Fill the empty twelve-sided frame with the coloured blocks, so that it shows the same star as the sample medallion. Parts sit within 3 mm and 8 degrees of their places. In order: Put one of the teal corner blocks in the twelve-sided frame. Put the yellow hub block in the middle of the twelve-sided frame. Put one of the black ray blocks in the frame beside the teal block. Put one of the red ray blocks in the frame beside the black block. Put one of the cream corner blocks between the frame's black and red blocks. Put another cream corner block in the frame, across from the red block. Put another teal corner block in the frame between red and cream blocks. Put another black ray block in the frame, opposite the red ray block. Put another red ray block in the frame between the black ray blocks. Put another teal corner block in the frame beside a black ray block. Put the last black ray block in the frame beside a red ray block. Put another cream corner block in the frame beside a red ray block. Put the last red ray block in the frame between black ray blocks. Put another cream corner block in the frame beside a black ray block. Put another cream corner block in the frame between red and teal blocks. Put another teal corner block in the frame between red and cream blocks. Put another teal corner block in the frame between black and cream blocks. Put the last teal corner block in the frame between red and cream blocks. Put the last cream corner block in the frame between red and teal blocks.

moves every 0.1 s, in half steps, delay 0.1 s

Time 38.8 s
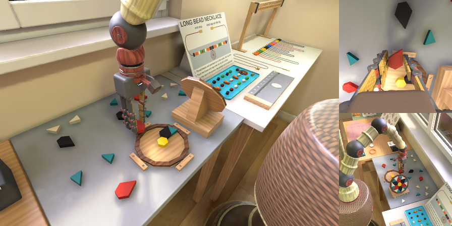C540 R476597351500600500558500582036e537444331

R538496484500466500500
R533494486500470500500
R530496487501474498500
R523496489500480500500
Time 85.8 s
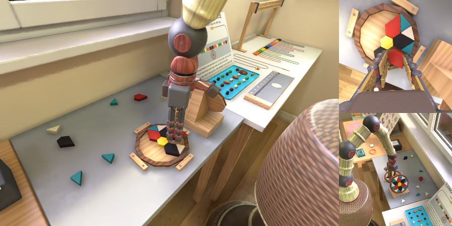C540 R507597342499600500525500597036e552433327

R503506497
R501512496500498500500
R501512498
R498508499
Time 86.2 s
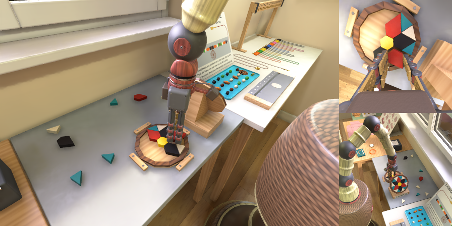C540 R507599342500600500524500597036e551435327

R496504499
R495502496
R497500497500502500500
R501500498
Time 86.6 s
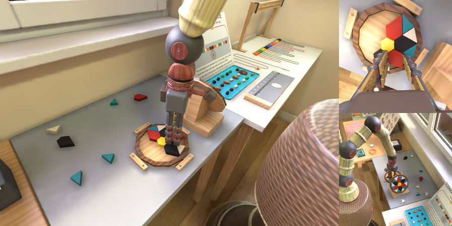C540 R506600342500600500524500597036e549436327

R503500499
hold
hold
hold
R503496499500500500505
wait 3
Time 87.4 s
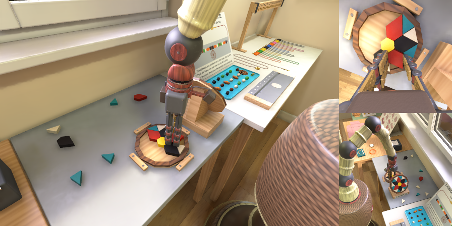C540 R506601341500600500525500597036e548437327

hold
hold
hold
hold
R502486501
